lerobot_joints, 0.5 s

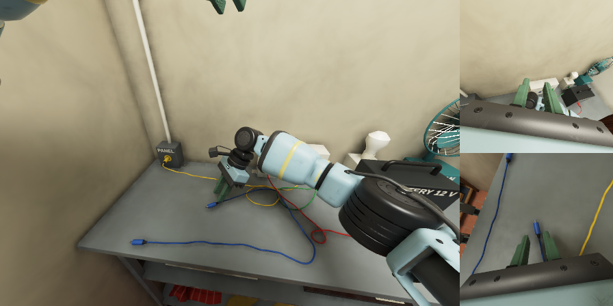R joints 113 -1 -82 51 109 -83 -71, 562 90 901, -27 42 -87, 86 51 -1, 28. L joints 147 24 -59 91 73 -87 44, 548 54 1365, 79 -38 -48, -43 -90 0, 28. Torso joints 372. Base. Camera 215 11 1294, 83 10 -54, 12 -99 0
{"right_j1.pos": 113.4, "right_j2.pos": -0.5, "right_j3.pos": -81.7, "right_j4.pos": 51.2, "right_j5.pos": 108.6, "right_j6.pos": -83.0, "right_j7.pos": -70.8, "right_grip.pos": 25, "left_j1.pos": 147.4, "left_j2.pos": 23.8, "left_j3.pos": -59.1, "left_j4.pos": 90.7, "left_j5.pos": 73.4, "left_j6.pos": -87.2, "left_j7.pos": 43.8, "left_grip.pos": 26, "t1.pos": 372.3, "forward.pos": 0.0, "left.pos": 0.0, "turn_left.pos": 0.0}

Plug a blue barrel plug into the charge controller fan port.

{"right_j1.pos": 110.4, "right_j2.pos": -4.1, "right_j3.pos": -82.4, "right_j4.pos": 48.3, "right_j5.pos": 106.6, "right_j6.pos": -81.0, "right_j7.pos": -72.7, "right_grip.pos": 25, "left_j1.pos": 147.4, "left_j2.pos": 23.8, "left_j3.pos": -59.1, "left_j4.pos": 90.7, "left_j5.pos": 73.4, "left_j6.pos": -87.2, "left_j7.pos": 43.8, "left_grip.pos": 26, "t1.pos": 372.2, "forward.pos": -0.1, "left.pos": -0.1, "turn_left.pos": 0.0}
